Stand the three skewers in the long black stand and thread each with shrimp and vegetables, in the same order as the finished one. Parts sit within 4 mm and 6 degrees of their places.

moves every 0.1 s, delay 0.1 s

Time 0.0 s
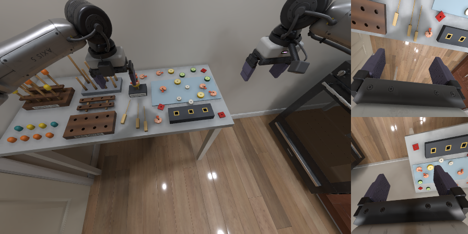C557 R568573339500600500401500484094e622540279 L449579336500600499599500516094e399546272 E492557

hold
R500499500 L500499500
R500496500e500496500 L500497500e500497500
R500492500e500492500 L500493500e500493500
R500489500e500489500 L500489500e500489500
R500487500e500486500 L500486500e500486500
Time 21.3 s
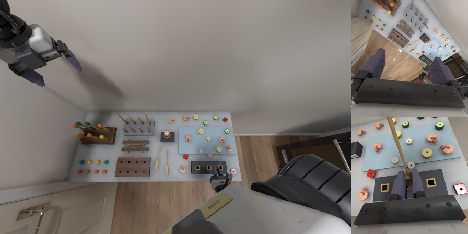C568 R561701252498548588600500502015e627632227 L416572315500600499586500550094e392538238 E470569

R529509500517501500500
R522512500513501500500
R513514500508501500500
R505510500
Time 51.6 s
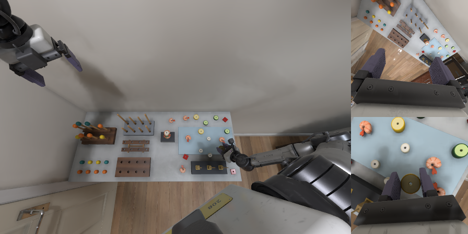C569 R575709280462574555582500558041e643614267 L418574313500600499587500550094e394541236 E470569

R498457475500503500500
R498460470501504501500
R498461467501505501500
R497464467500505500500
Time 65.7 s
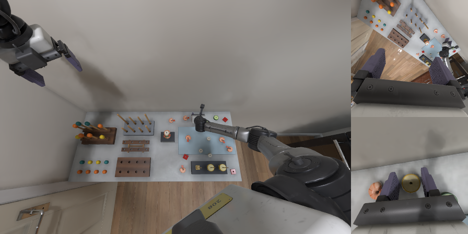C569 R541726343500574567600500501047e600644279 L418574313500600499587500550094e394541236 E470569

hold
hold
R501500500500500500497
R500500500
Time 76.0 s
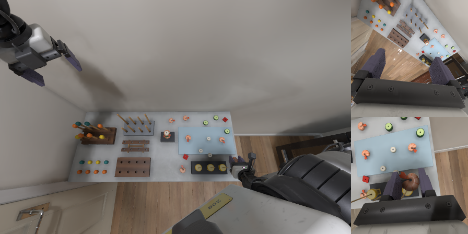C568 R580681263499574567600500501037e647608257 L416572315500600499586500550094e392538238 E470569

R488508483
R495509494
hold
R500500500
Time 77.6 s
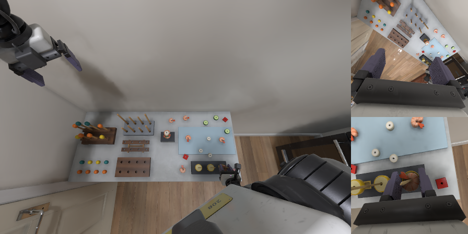C568 R573705253499574568600500501037e637624245 L416572315500600499586500550094e392538238 E470569

hold
hold
hold
R501495491
R499490481500500500504
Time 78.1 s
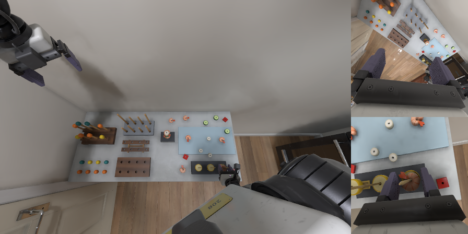C568 R573705253499574567600500501046e636625245 L416572315500600499586500550094e392538238 E470569

R491482474
R481475477
R470471487
R462470500
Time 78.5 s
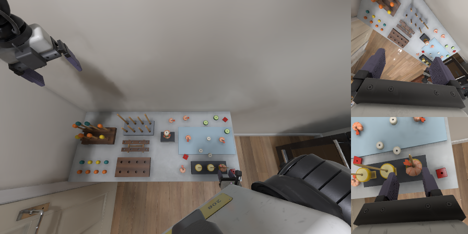C568 R569698244499574567600500501050e636625239 L416572315500600499586500550094e392538238 E470569

R456471507500500500500
R455473508e476522492
R454477507
R452480508
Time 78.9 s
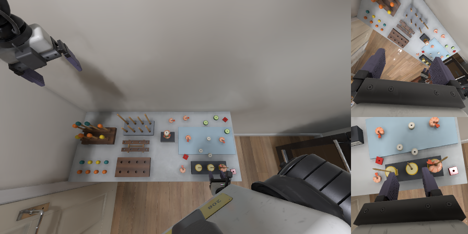C568 R552686245499574567600500501050e629632235 L416572315500600499586500550094e392538238 E470569

R450485508
R449489508
R449494508
R450501508
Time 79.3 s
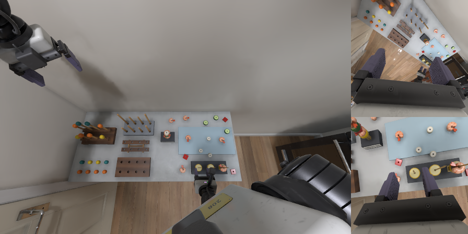C569 R533681246500574567600500501050e614646227 L418574313500600499587500550094e394541236 E470569

R458516507
R468531505
R483543503
R494549501
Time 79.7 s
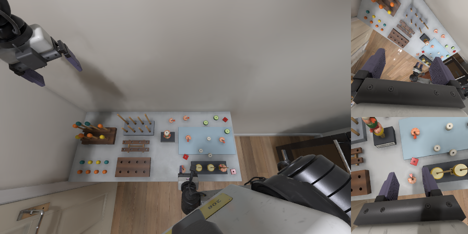C569 R515687249500574567600500501050e596653226 L418574313500600499587500550094e394541236 E470569

R501551500
R501548499
R500539499
R501527500
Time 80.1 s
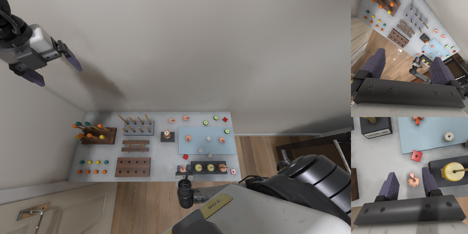C569 R513708249500574567600500501050e592655227 L418574313500600499587500550094e394540236 E470569

R501514500
hold
hold
hold
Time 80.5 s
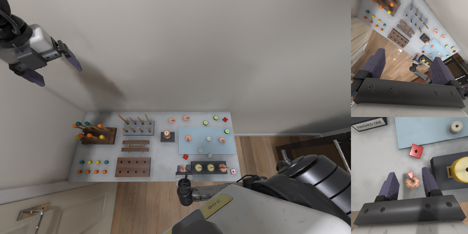C569 R513716249499574567600500501050e590655227 L418574313500600499587500550094e394540236 E470569

R500508500
R499516500
R499519501
R500518501500500500497
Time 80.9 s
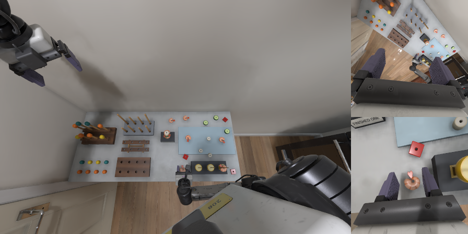C569 R513720249499574567600500501050e589656228 L418574313500600499587500550094e394541236 E470569

R501517500
R500514500
R499508500500500500497
hold
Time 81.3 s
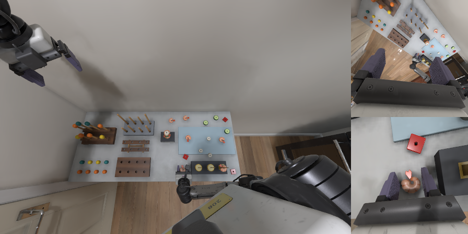C569 R513727249499574567600500501044e586656228 L418574313500600499587500550094e394540236 E470569

hold
R501500500499500500497
hold
R500500500500500500497
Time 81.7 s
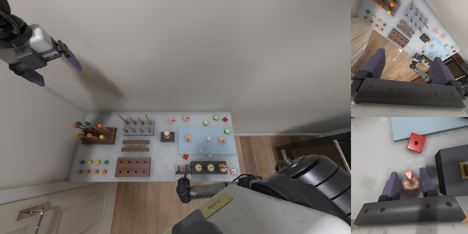C569 R513727249499574567600500501041e586656228 L418574313500600499587500550094e394540236 E470569

hold
hold
R500500500500500500497
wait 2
R500488500e505500503
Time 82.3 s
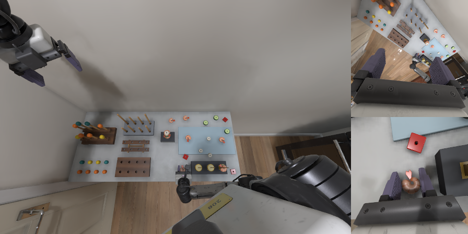C569 R513727249499574567600500501039e586656228 L418574313500600499587500550094e394541236 E470569

R500475500
R501461500
R503452500
R506447501
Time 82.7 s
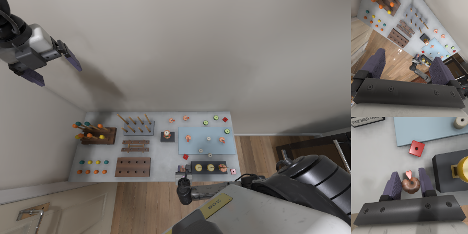C568 R511715251499574567600500501038e588653231 L416572315500600499586500550094e392538238 E470569

R510446501
R514446501
R519448502
R529455503
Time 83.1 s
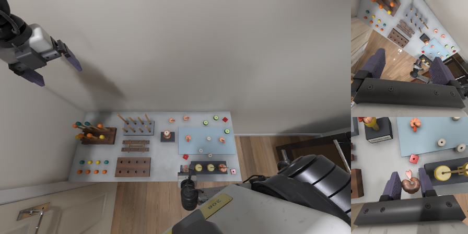C568 R515692251499575567600500501038e596651230 L416572315500600499586500550094e392538238 E470569

R539465503
R549480504
R554492504
R555498504e550467520
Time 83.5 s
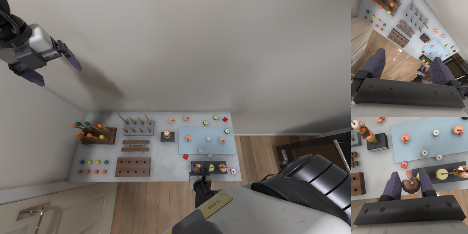C568 R530678252499575567600500501038e612644232 L416572315500600499586500550094e392538238 E470569

R551501504
R538507504
R524511502
R509509500
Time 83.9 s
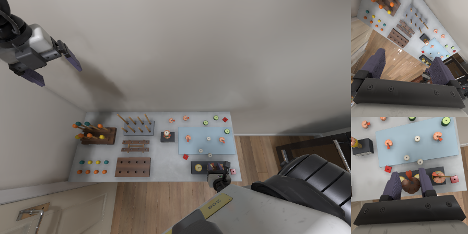C569 R553680252499574567600500501038e632633237 L418574313500600499587500550094e394540236 E470569

hold
hold
R500500500
R500501500
R500507500
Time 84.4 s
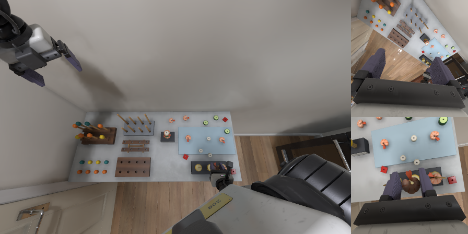C569 R555682252499574567600500501038e634631238 L418574313500600499587500550094e394540236 E470569

R500515500
R500522500
R500527500
R500535500
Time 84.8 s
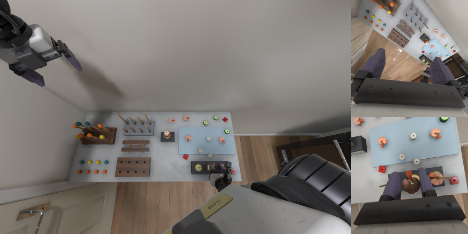C569 R555688252499574567600500501038e633632238 L418574313500600499587500550094e394540236 E470569

R500540500
R500536500
R500528500500500500509
R500516499
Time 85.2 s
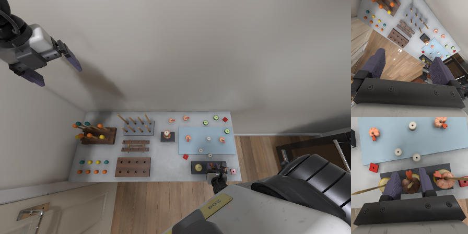C569 R555702252500574567600500501038e628636237 L418574313500600499587500550094e394540236 E470569

hold
hold
hold
hold
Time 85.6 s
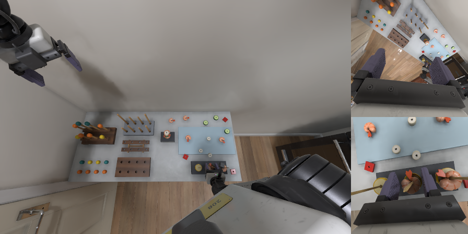C569 R555708252500574567600500501047e627637237 L418574313500600499587500550094e394540236 E470569

hold
hold
R500490500
R500477499
R501464498
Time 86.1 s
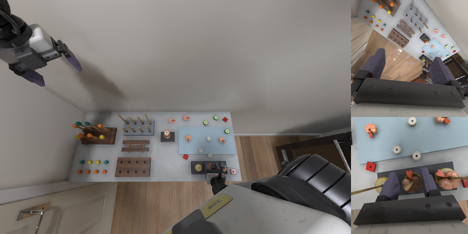C569 R555706252499574567600500501047e628637237 L418574313500600499587500550094e394540236 E470569

R500456498e511490503
R497452502e509492505
R493454509
R485468523
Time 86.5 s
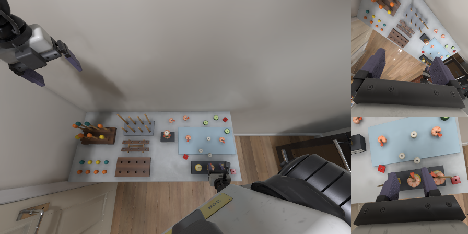C568 R553687254499574567600500501047e630631240 L416572315500600499586500550094e392538238 E470569

R478485537
R473501545
R474512543
R476520540
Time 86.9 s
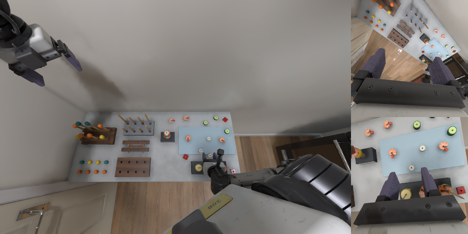C568 R543680270499574567600500501047e626635246 L416572315500600499586500550094e392538238 E470569

R477525539
R477527539
R477527538
R476527538
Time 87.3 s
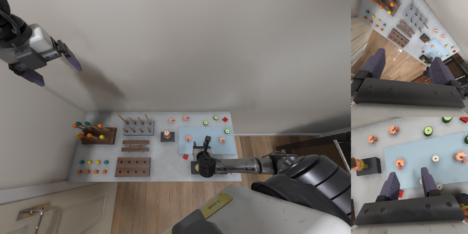C568 R533690286500574567600500501047e616642254 L416572315500600499586500550094e392538238 E470569

R477527537
R480531533
R485534526
R491531515
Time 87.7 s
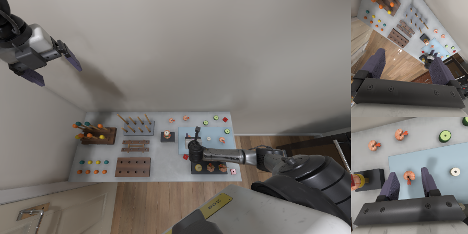C568 R524703301500574567600500501047e604647260 L416572315500600499586500550094e392538238 E470569

R496524506
R499513501
hold
hold
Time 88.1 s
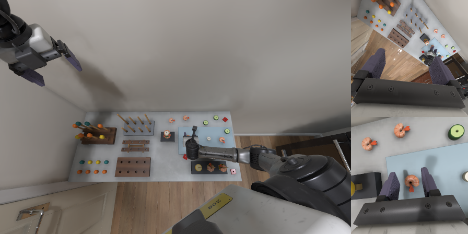C568 R522711304499574567600500501047e599649261 L416572315500600499586500550094e392538238 E470569

hold
R500508500
R500516500
R499520500
R499519500500500500497
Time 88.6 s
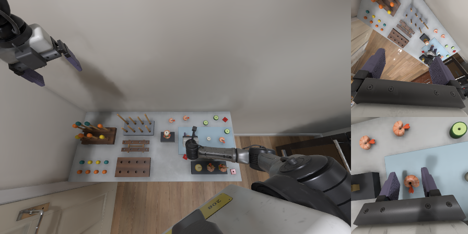C568 R522715304499574567600500501047e597649261 L416572315500600499586500550094e392538238 E470569

R499517500
R500514500
hold
R500502500499500500497
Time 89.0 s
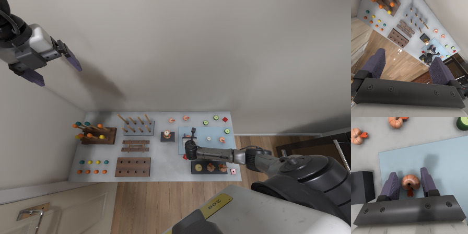C568 R522722304500574567600500501044e594651260 L416572315500600499586500550094e392538238 E470569

hold
R500500500500500500497
R500500500
hold
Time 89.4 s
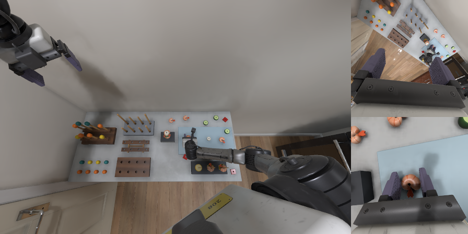C568 R522723304499575567600500501040e594651260 L416572315500600499586500550094e392538238 E470569

R500500500500500500497
hold
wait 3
R500490499500500500497
R501479497
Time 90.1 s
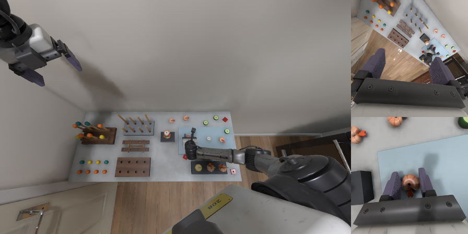C568 R522722304499574567600500501038e594651260 L416572315500600499586500550094e392538238 E470569

R504468490
R506462480
R508461471
R510463466
